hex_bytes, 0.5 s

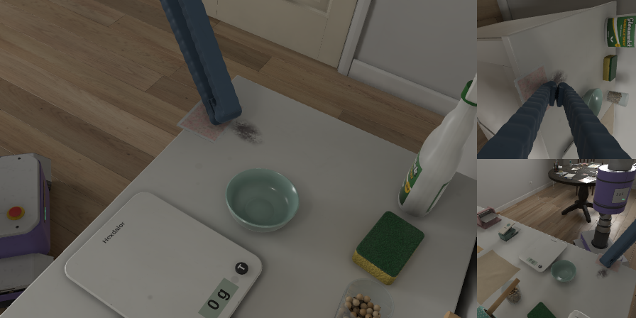R 27 584 646, 43 64 -64, 35 -77 -53, 0. Camera 617, 7 74 67, 100 -9 0

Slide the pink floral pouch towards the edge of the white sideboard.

79E7FD63E70E8317E6FF9
